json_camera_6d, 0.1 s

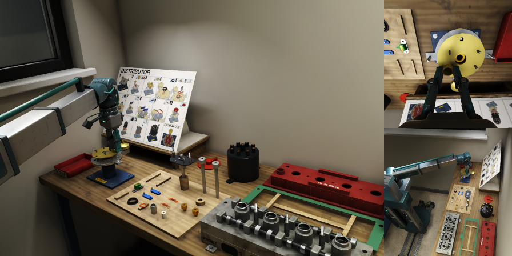R -288 71 1222, 8 93 35, -77 -16 61, 23. Base. Camera 587, -8 -94 -34
{"arm": {"position": [-0.288, 0.071, 1.222], "rotation": [-0.628, 0.320, -0.709, -0.774, -0.160, 0.613], "gripper": 0.023}, "base": [0.000, 0.000, 0.000]}

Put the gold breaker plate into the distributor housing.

{"arm": {"position": [-0.287, 0.076, 1.224], "rotation": [-0.627, 0.320, -0.711, -0.775, -0.163, 0.610], "gripper": 0.015}, "base": [0.000, 0.000, 0.000]}
